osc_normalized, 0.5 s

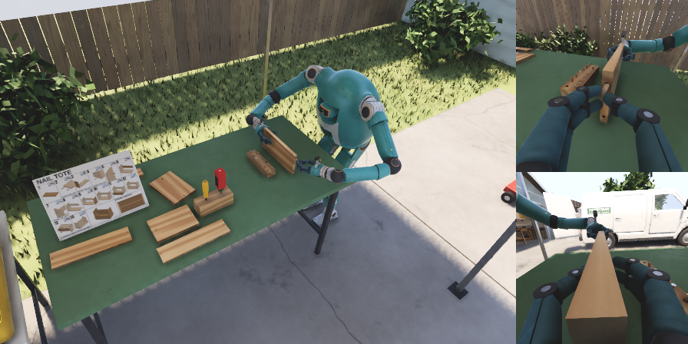R 500 -53 102, -1 100 -1, 100 1 0, 28, tips 0 -23 146, 12 22 147, -12 22 147. L 495 200 113, 26 -94 -23, -96 -27 -1, 0, tips 0 10 145, 12 -8 147, -12 -6 145. Base. Camera 1509 1234 1359, -43 -60 -68, -84 54 5

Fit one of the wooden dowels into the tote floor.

[0.000, 0.000, 0.000, 0.000, 0.000, 0.000, 0.55, 0.000, 0.000, 0.000, 0.000, 0.000, 0.000, 0.000, 0.000, 0.000, 0.013, -0.033, -0.008, -0.012, 0.005, 0.014, 1.00, 0.000, 0.000, 0.000, 0.000, 0.000, 0.000, 0.000, 0.000, 0.000, 0.000, 0.000, 0.000]
